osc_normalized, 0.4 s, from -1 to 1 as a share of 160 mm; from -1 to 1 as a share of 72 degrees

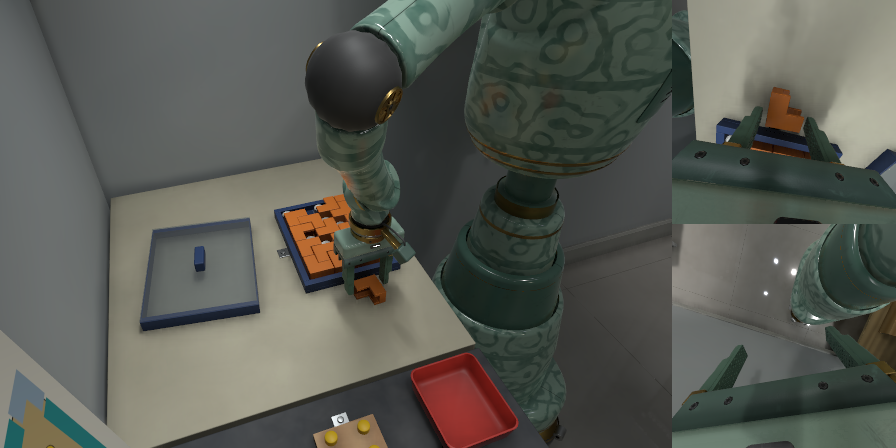R 130 -282 784, -26 4 -96, 3 100 3, 110. L 133 393 779, 0 0 -100, 48 88 0, 59. Base. Camera -202 898 1410, 48 -60 -64, -78 -63 0

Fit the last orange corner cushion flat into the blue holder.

[0.000, 0.000, 0.000, 0.000, 0.000, 0.000, -1.00, 0.000, 0.000, 0.064, 0.000, 0.000, 0.000, 0.22, 0.000, 0.000, 0.000]
